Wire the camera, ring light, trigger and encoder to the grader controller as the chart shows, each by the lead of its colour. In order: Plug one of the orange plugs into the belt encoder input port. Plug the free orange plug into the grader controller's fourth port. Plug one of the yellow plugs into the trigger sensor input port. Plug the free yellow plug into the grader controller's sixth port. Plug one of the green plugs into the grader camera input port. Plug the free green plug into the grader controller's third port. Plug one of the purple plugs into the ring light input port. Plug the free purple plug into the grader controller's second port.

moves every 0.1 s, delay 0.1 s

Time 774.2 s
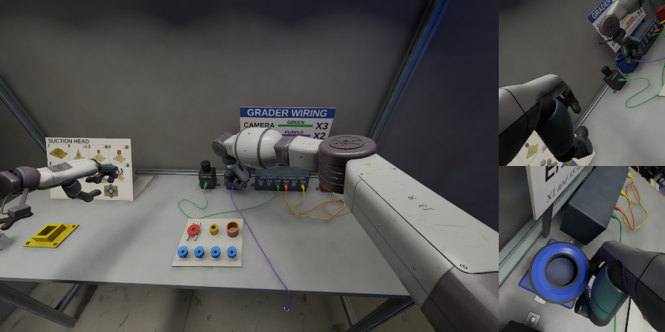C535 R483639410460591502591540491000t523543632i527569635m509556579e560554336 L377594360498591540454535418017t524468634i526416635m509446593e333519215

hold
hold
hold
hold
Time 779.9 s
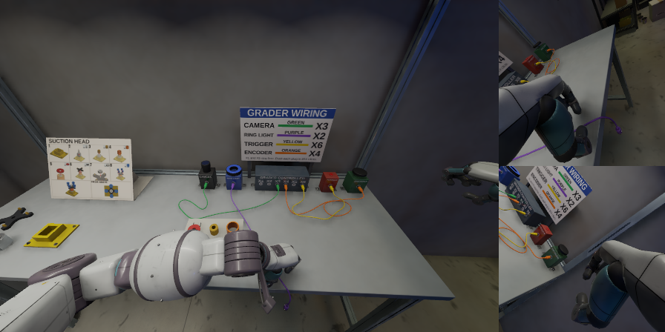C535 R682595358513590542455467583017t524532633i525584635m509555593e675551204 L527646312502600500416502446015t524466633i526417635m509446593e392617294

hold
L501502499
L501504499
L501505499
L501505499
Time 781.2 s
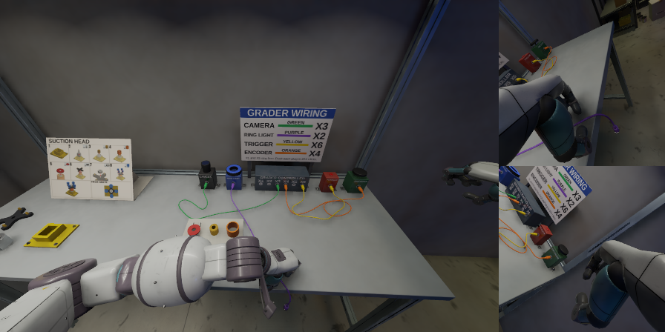C535 R682595358513590542455467583017t524532633i525584635m509555593e675551204 L527651311502600500416502446015t524466633i526417635m509446593e392619292

hold
L500500500
hold
L500500500
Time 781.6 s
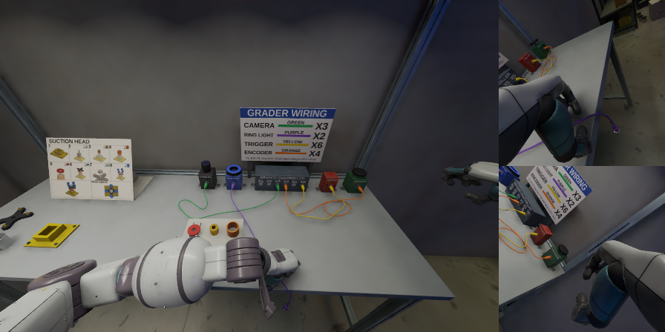C535 R682595358513590542455467583017t524532633i525584635m509555593e675551204 L528652312503600500416502446015t524466633i526418635m509446593e392619291

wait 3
L500501499t500498500i500502500
Lt500495500i500505500
hold
Li500504500
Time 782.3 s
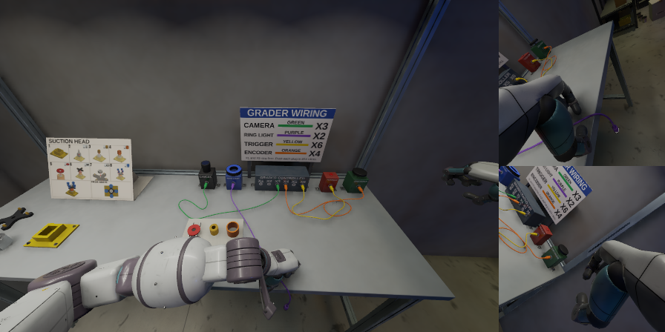C535 R682595358513590542455467583017t524532633i525584635m509555593e675551204 L528652311503600500416502446012t524465633i526420635m509446593e392619291

Li500504500
Lt500499500i500504500
Lt500498500i500504500
Lt500497500i500504500
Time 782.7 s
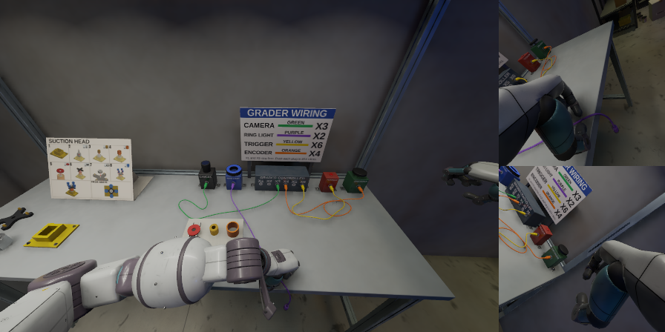C535 R682595358513590542455467583017t524532633i525584635m509555593e675551204 L528652311503600500416502446006t524461633i527425635m509446593e392619291

Lt500496500i500504500
Lt500496501i500504501
L500501500500499500500t500496500i500504501
Lt500496500i500504501
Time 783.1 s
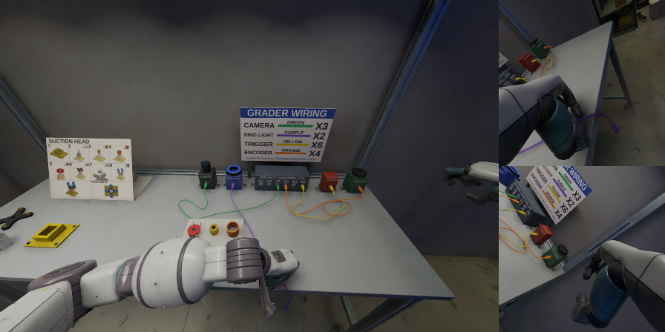C535 R682595358513590542455467583017t524532633i525584635m509555593e675551204 L528652311502600500416502446000t524457633i527430635m509446593e392619291

Lt500496500i500505500
Lt500496500
Lt500495500i501504500
Lt500498499i500502499
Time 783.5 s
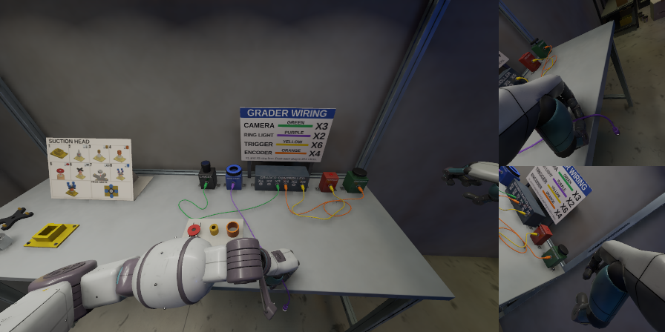C535 R682595358513590542455467583017t524532633i525584635m509555593e675551204 L528652311503600500417502445000t524454634i528434636m509446593e392620291

Lt501495497i501505497m500500497
Lt501493496i501507496m500501496
L500501500t501492496i501508496m500500496
L500497500m500500496
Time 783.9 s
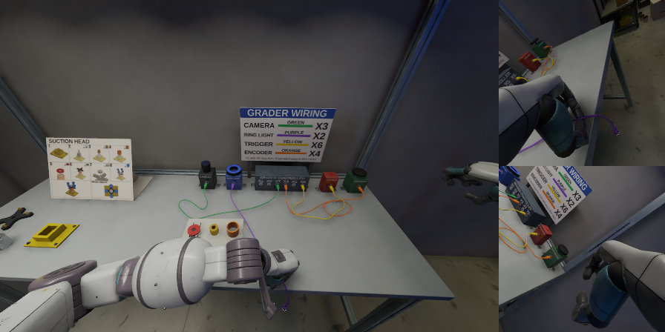C535 R682595358513590542455467583017t524532633i525584635m509555593e675551204 L528652311503600499417502445000t524453633i528434635m509446590e392620291

L500491500m500500496
L500483501m500500496
L501477502m500500496
L501470503500499501500m500500496
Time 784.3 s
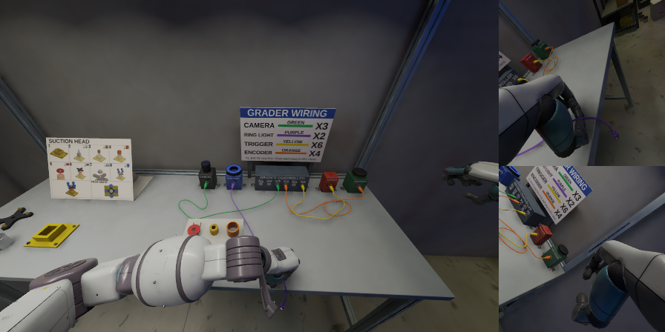C535 R682595358513590542455467583017t524532633i525584635m509555593e675551204 L528648311503600500416502445000t524453633i528434635m509446585e393619293

L501465503500498501500m500500496
L501463503e509486520
L502463503500499500500m500499498e510484521
L503462505499498500500
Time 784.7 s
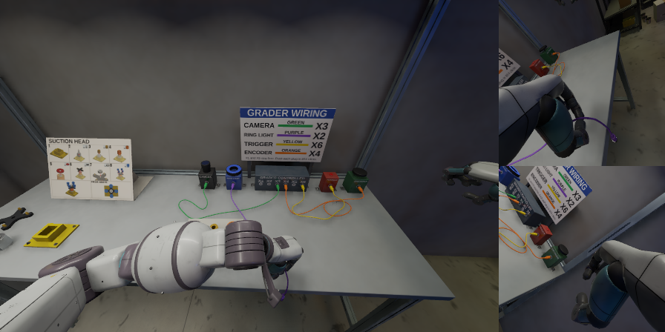C535 R682595358513590542455467583017t524532633i525584635m509555593e675551204 L528634313502600500418502443000t524453633i528434635m509446580e396614299

L504462508499498500500m500499499
L504464511500498501500
L506466514500498501500
L507468518500498500500
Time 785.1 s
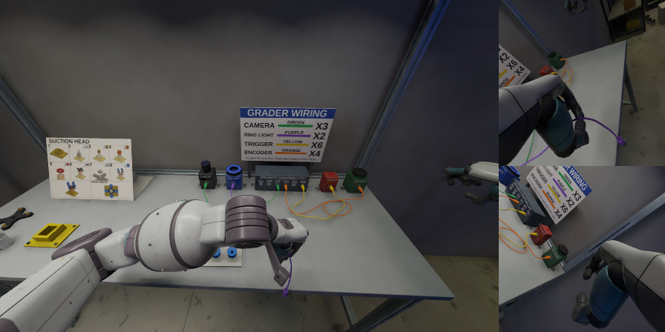C535 R682595358513590542455467583017t524532633i525584635m509555593e675551204 L529618316502600500419502441000t524453633i528434635m509445579e401608308

L508470521500498500500
L508473525500497500500
L509476528500497500500
L510482531500497500500e511483514
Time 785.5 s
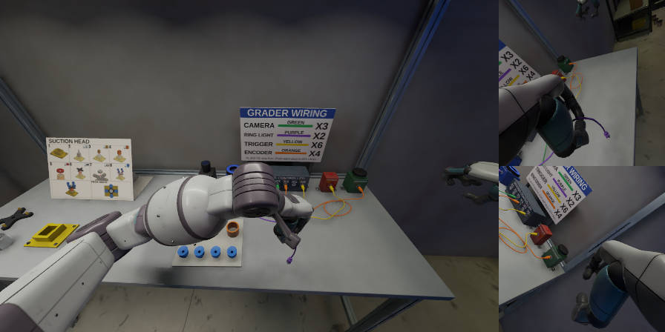C535 R682595358513590542455467583017t524532633i525584635m509555593e675551204 L533605325502600500421502438000t524453633i528434635m509444579e408601316

L510487534
L508495536501498500500
L505504536500497500500
L501511535500497500500
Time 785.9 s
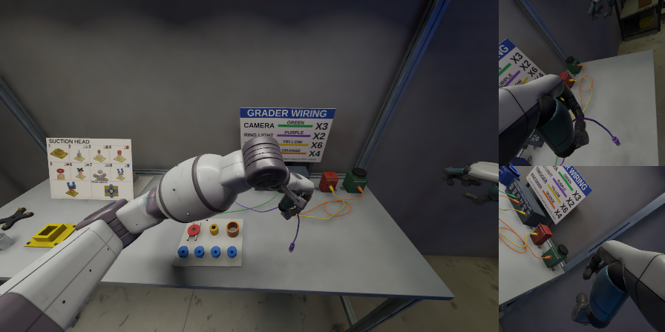C535 R682595359513590542455468583017t524532633i525584635m509555593e675551204 L536600339502600499423501436000t524453633i528434635m509444579e412595321

L496517532501497500500
L491524527
L487528521501498499500
L484530518501497499500
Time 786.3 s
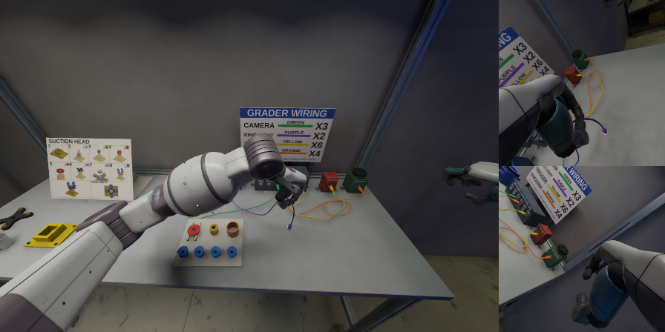C535 R682595358513590542455467583017t524532633i525584635m509555593e675551204 L535606353501600499426501433000t524453633i528434635m509444579e411597320

L483530516501497499500
L484532515500498500500
L485533515500498500500
L486533514500498500500e486509488
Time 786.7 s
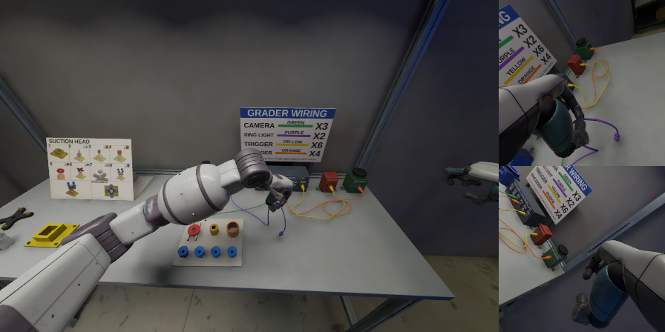C535 R682595359513590542455467583017t524532633i525584635m509555593e675551204 L528619360502600499428501430000t524453633i528434635m509444579e404602314

L487533514501498500500e487508488
L488533514501498500500
L488532513500498500500
L489530511
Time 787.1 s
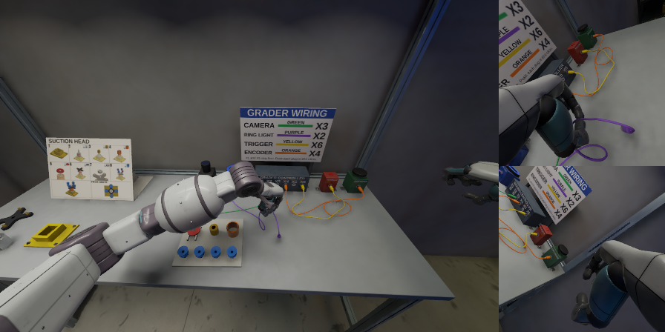C535 R682595358513590542455467583017t524532633i525584635m509555593e675551204 L523633366502600500430501428000t524453633i528434635m509444579e400606308

L490526510501499499500
L492521509
L494517507500499500500
L496512505
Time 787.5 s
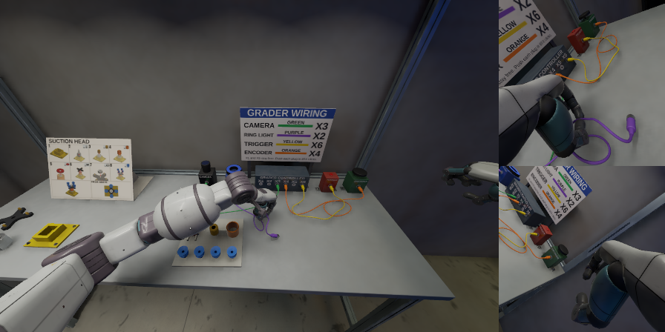C535 R682595358513590542455467583017t524532633i525584635m509555593e675551204 L518645370502600500431501427000t524453633i528434635m509444579e397610304

L497509503
L498504501
hold
L500500500
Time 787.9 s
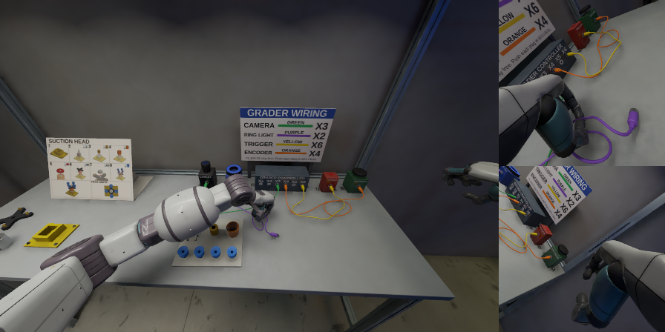C535 R682595358513590542455467583017t524532633i525584635m509555593e675551204 L517649372502600499432501427000t524453633i528434635m509444579e397611303

hold
hold
Le498496502
Le494487507
Le491477512
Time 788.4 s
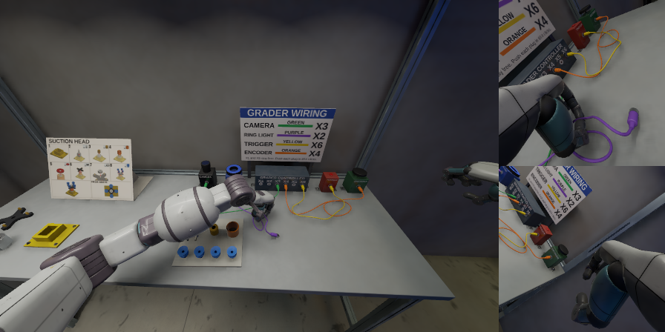C535 R682595358513590542455467583017t524532633i525584635m509555593e675551204 L517649372502600500432501427000t524453633i528434635m509444579e396610303

Le490472514
Le491471514
Le492471513
L500500500e493471513
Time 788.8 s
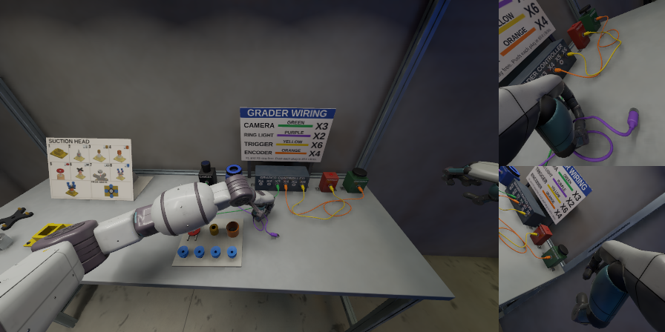C535 R682595358513590542455467583017t524532633i525584635m509555593e675551204 L517649372502600500432501427000t524453633i528434635m509444579e393599309

L500500500500500500500e495470513
Le496471512
Le497470512
Le498471512
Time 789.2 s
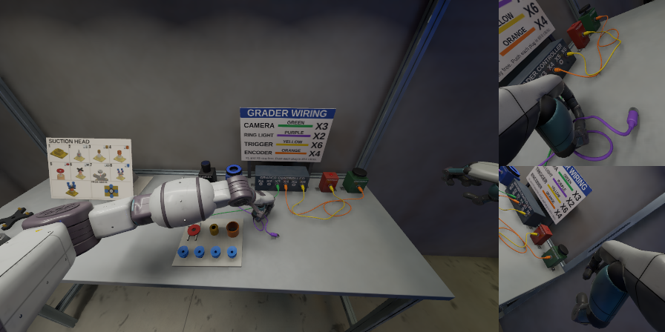C535 R682595359513590542455467583017t524532633i525584635m509555593e675551204 L517649372502600500432502427000t524453633i528434635m509444579e390587314

Le499471512
L499500500e500475509
Le500485505
hold
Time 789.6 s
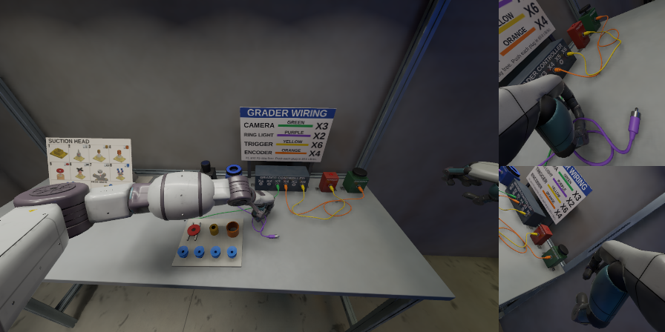C535 R682595358513590542455467583017t524532633i525584635m509555593e675551204 L517649372502600500432502427000t524453633i528435635m509444579e390575319

hold
hold
hold
hold
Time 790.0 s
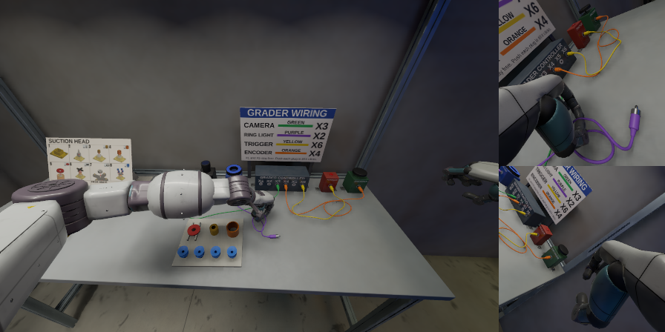C535 R682595358513590542455467583017t524532633i525584635m509555593e675551204 L517649372502600500432501427000t524453633i528435635m509444579e390574319

L500501500t501493497i501507497
L500502500t500499498i500500498m500501503
L500503500t500508500i499489500m500500507
Lt500514501i498482500m500501513
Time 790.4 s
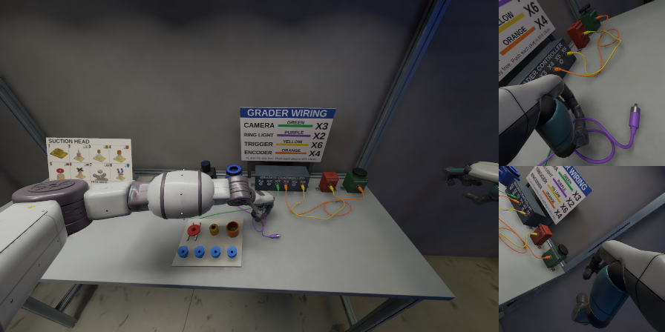C535 R682595358513590542455467583017t524532633i525584635m509555593e675551204 L517649372502600500432501427000t524453633i528434635m509445580e390574319

Lt500514503i498484501m500501510
Lt500508501m500500506
Lt500502499
hold
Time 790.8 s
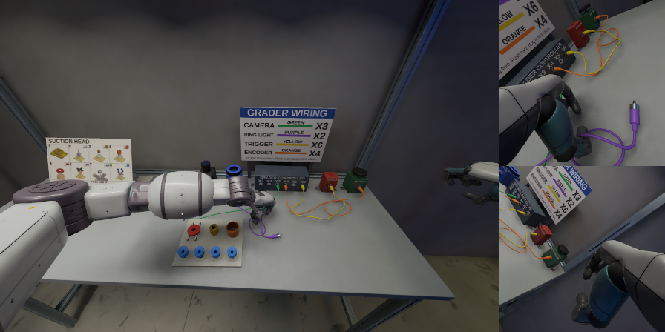C535 R682595358513590542455467583017t524532633i525584635m509555593e675551204 L517650372502600500432501427016t524468635i526416635m509446592e390575319

hold
hold
hold
hold
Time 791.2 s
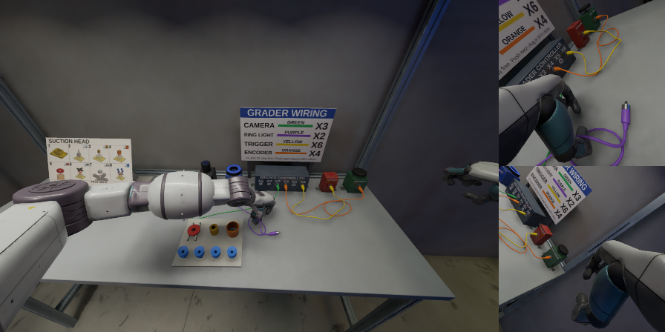C535 R682595358513590542455467583017t524532633i525584635m509555593e675551204 L517650372502600500432501427017t524467633i526416635m509446593e390575319

hold
hold
hold
hold
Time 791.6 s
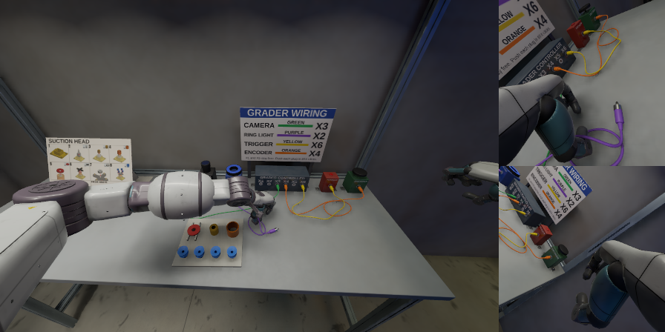C535 R682595358513590542455467583017t524532633i525584635m509555593e675551204 L517650372502600500432501427017t524467633i526416635m509446593e390575319

hold
hold
hold
hold
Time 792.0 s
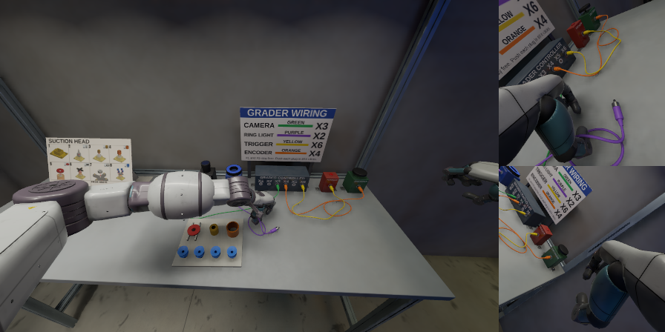C535 R682595358513590542455467583017t524532633i525584635m509555593e675551204 L517650372502600500432501427017t524467633i526416635m509446593e390575319

hold
hold
hold
hold
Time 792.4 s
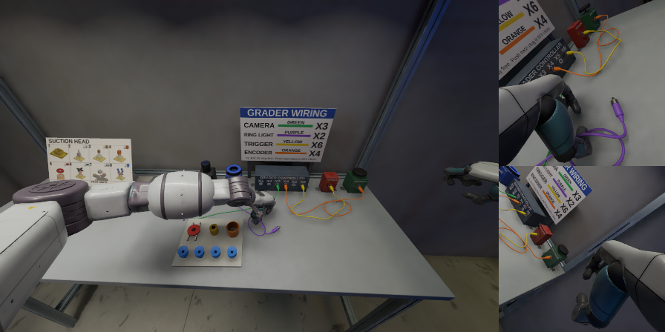C535 R682595358513590542455467583017t524532633i525584635m509555593e675551204 L517650372502600500432501427017t524467633i526416635m509446593e390575319

hold
hold
hold
hold
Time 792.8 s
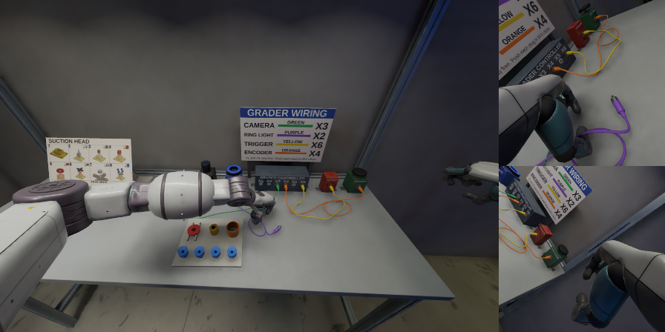C535 R682595358513590542455467583017t524532633i525584635m509555593e675551204 L517650372502600500432501427017t524467633i526416635m509446593e390575319

hold
hold
hold
L500494500
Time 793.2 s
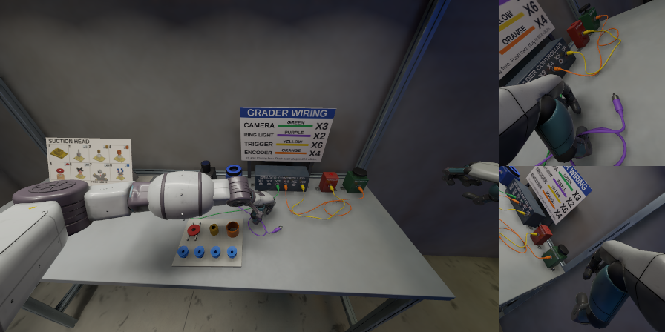C535 R682595358513590542455467583017t524532633i525584635m509555593e675551204 L517650372502600500432501427017t524467633i526416635m509446593e390575319

L501488499500499500500
L503482496501495500500
L505480492501489500500
L507482489502481499500
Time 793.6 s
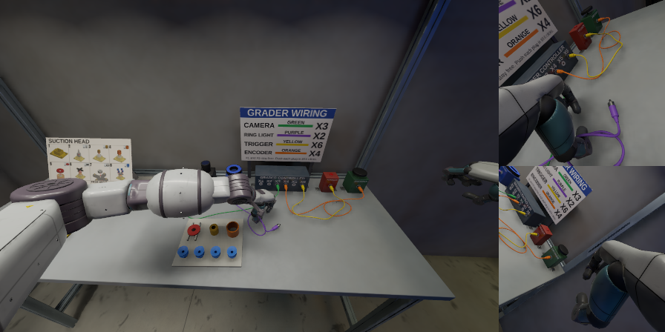C535 R682595358513590542455467583017t524532633i525584635m509555593e675551204 L517645371502600500434502425017t524467633i526416635m509446593e390573319

L507487488502475499500e513512504
L507491488502471499500e520515506
L507492489502470499500e526516508
L508493488501470499500e531517509
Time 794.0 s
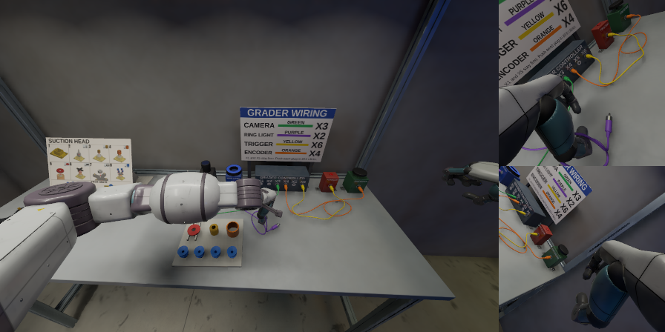C535 R682595358513590542455467583017t524532633i525584635m509555593e675551204 L520639366504600503463505407017t524467633i526416635m509446593e394578320

L507496488500470500500e536518510
L508496488500470500500e540518510
L508498487499469501500e543518509
L509499488499470501500e546519507
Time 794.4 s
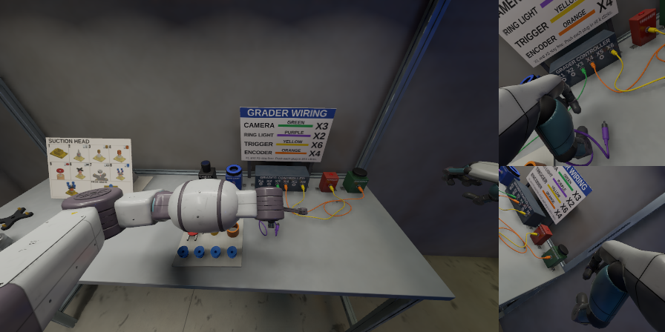C535 R682595358513590542455468583017t524532633i525584635m509555593e675551204 L523636362505600505506505400017t524467633i526416635m509446593e407586324

L509501487498471502500e545513508
L509505487497473502500e542500511
L509505488498477502500e536474519
L506509490499484503500e527470518
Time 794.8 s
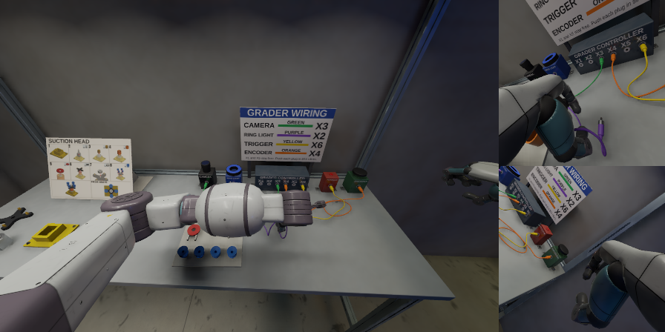C535 R682595358513590542455468583017t524532633i525584635m509555593e675551204 L526637356503600504547502412017t524467633i526416635m509446593e424591327

L504513493499490503500e519481511
L503515495499495501500e512491505
L501511499e505492504
L500506500e502495502
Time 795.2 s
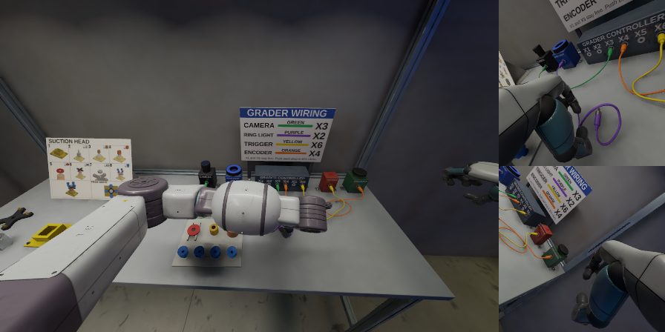C535 R682595358513590542455467583017t524532633i525584635m509555593e675551204 L528642353500600503561502421017t524467633i526416635m509446593e432582332

hold
hold
L500501499
hold
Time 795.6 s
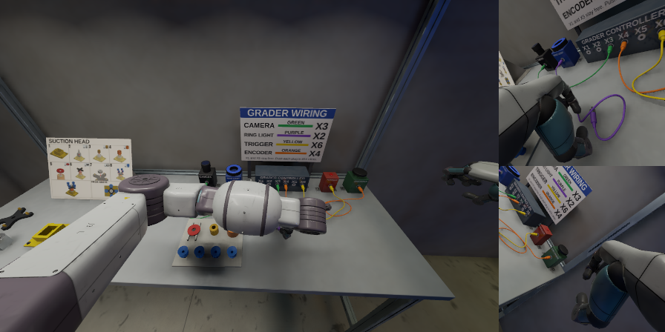C535 R682595358513590542455467583017t524532633i525584635m509555593e675551204 L529643353500600503561502421017t524467633i526416635m509446593e433581333

hold
hold
hold
hold
